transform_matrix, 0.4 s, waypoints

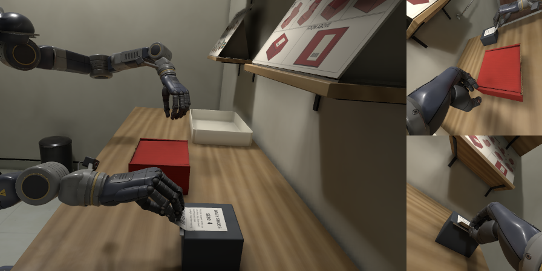R 608 -290 894, 73 0 -68, 68 0 73, 0, tips 15 39 123, 20 52 124, 4 52 124, -12 50 121, -28 51 109. L 583 174 972, -3 -9 -100, -61 79 -5, 21, tips 15 -29 125, 21 -64 126, 4 -65 125, -12 -66 121, -27 -68 109. Base. Camera 599 -745 1193, 11 95 -30, 99 -9 9
right matrix: 0.002 0.682 0.732 0.608 1.000 -0.002 -0.001 -0.290 0.001 0.732 -0.682 0.894; gripper: 0.000; thumb: 0.015 0.039 0.123; index: 0.020 0.052 0.124; middle: 0.004 0.052 0.124; ring: -0.012 0.050 0.121; little: -0.028 0.051 0.109
left matrix: -0.795 -0.606 -0.025 0.583 -0.602 0.793 -0.086 0.174 0.072 -0.053 -0.996 0.972; gripper: 0.021; thumb: 0.015 -0.029 0.125; index: 0.021 -0.064 0.126; middle: 0.004 -0.065 0.125; ring: -0.012 -0.066 0.121; little: -0.027 -0.068 0.109
base: 0.000 0.000 0.000

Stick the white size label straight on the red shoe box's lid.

right matrix: 0.004 0.682 0.731 0.619 1.000 -0.005 -0.001 -0.290 0.003 0.731 -0.682 0.932; thumb: 0.016 0.045 0.121; index: 0.020 0.048 0.123; middle: 0.004 0.050 0.123; ring: -0.013 0.050 0.121; little: -0.028 0.050 0.109
left matrix: -0.795 -0.606 -0.025 0.584 -0.603 0.793 -0.086 0.174 0.072 -0.053 -0.996 0.972; gripper: 0.020; thumb: 0.014 -0.029 0.125; little: -0.028 -0.067 0.109
